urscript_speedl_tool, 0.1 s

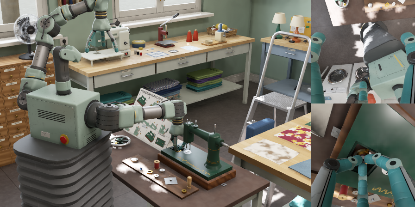R 125 1080 2075, 3 100 -5, 63 -6 -78, 7, tips 0 -10 145, 11 5 145, -10 5 145. L -266 486 2012, 0 100 0, 89 0 -46, 142, tips 0 82 147, 71 -41 147, -71 -41 147. Base. Camera 1150, 0 36 93, 100 0 0

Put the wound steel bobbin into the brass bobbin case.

speedl(in_tool([0.000, 0.000, 0.000, 0.00, 0.00, 0.00]), a=5) # right
rq_move(243) # right
set_thumb([0.000, -0.064, 0.044]) # right
set_index([0.060, 0.041, 0.070]) # right
set_middle([-0.055, 0.036, 0.065]) # right
speedl(in_tool([0.000, 0.000, 0.000, 0.00, 0.00, 0.00]), a=5) # left
rq_move(0) # left
set_thumb([0.000, 0.000, 0.000]) # left
set_index([0.000, 0.000, 0.000]) # left
set_middle([0.000, 0.000, 0.000]) # left
set_base([0.000, 0.000, 0.00])
